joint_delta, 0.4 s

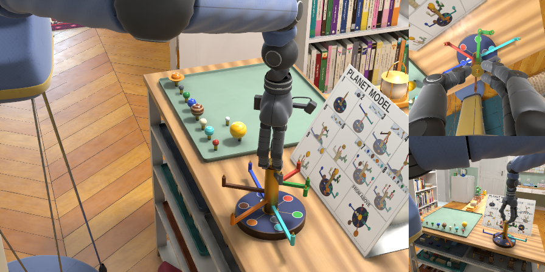R joints 113 59 -127 114 -70 3 -101, 658 -426 175, 0 0 -100, -45 -89 0, 19, tips 0 -23 177, 15 18 178, -15 20 178. Torso joints 774. Base. Camera 273 -1669 1047, 15 83 -53, 98 -18 -1

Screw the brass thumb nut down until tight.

R485506522501488494953485t500513495i500492497m500488496 B500500500
